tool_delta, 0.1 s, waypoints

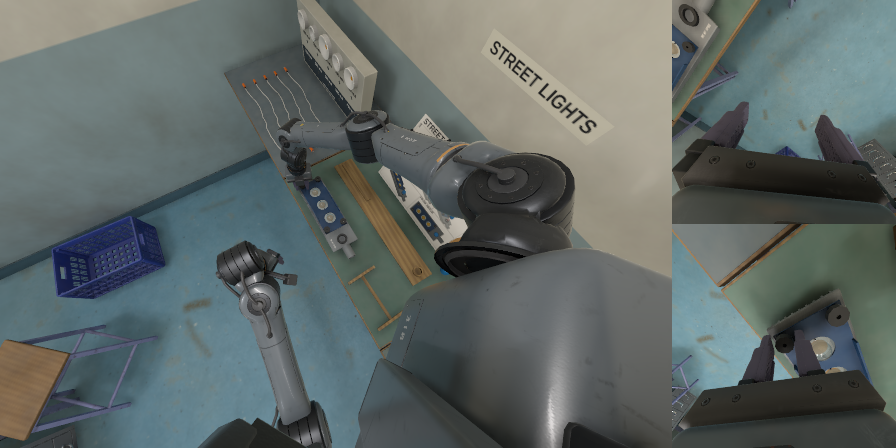R -140 869 490, 0 100 -1, 99 0 15, 31. L -184 669 90, 0 100 0, -42 0 -91, 94. Base. Camera 1724, 0 94 35, 100 0 0

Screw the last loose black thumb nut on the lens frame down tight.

R500500500500500469500 L500500500 B500500500
